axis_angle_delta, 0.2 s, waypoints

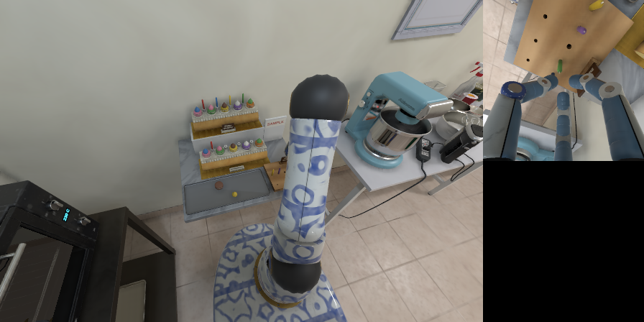R 458 -229 97, 0 0 -100, 100 1 0, 18, tips 0 -17 147, 15 8 147, -15 8 147. Base. Head -14 51. Camera 14 132 723, 61 -16 -78, -25 -97 0

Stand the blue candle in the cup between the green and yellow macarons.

position: -0.9 -2.1 -0.4; rotation: -0.99 0.09 -0.08 0.3; gripper: 1.8; thumb: 0.0 0.0 0.0; index: 0.0 0.0 0.0; middle: 0.0 0.0 0.0
head: 0.2 -0.1
